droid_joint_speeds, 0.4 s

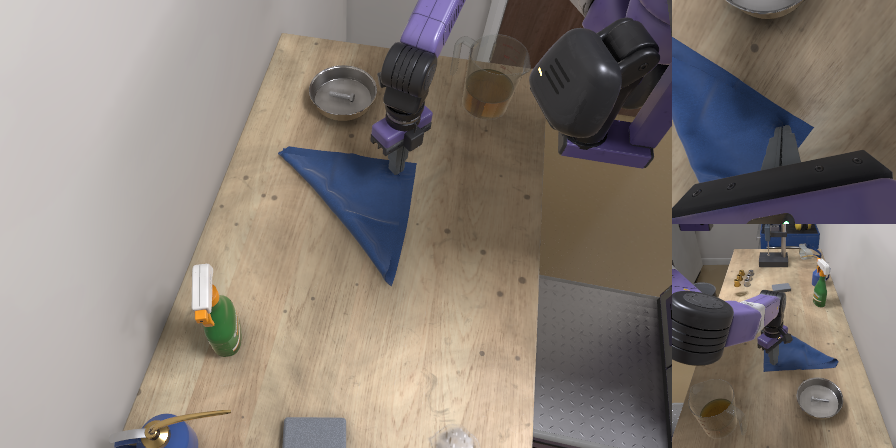R joints 60 97 -116 133 77 -66 115, 649 -30 25, 0 0 -100, -66 -75 0, 1. Torso joints 482. Camera 608 677 950, 12 -50 -86, -98 -22 -1

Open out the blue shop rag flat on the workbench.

[0.00, 0.01, 0.01, 0.00, 0.01, -0.01, 0.00, 1.00, 0.000]
